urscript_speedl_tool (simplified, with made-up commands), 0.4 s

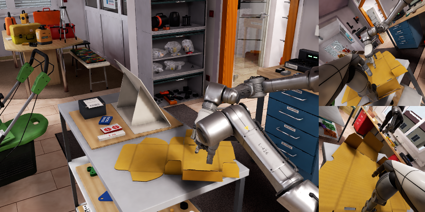R 161 655 1115, -17 99 3, -44 -5 -89, 62, tips 9 -5 135, 17 101 137, 7 47 80, -11 43 72. L 152 552 872, 0 97 22, 0 22 -97, 14, tips 16 -29 122, 18 -72 124, 7 -47 80, -11 -43 71. Base. Camera 692, -1 39 92, 100 2 0

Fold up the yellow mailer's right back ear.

right: speedl(in_tool([-0.053, -0.046, -0.021, -0.04, 0.05, 0.11]), a=5)
right: rq_move(106)
right: set_thumb([0.002, 0.008, -0.003])
right: set_index([-0.001, 0.001, -0.003])
right: set_middle([0.000, 0.000, 0.000])
right: set_ring([0.000, 0.000, 0.000])
left: speedl(in_tool([0.007, -0.067, 0.017, -0.07, -0.06, -0.07]), a=5)
left: rq_move(206)
left: set_thumb([-0.001, 0.007, 0.000])
left: set_index([0.000, -0.010, 0.000])
left: set_middle([0.000, 0.000, 0.000])
left: set_ring([0.000, 0.000, 0.000])
set_base([0.000, 0.000, 0.000])
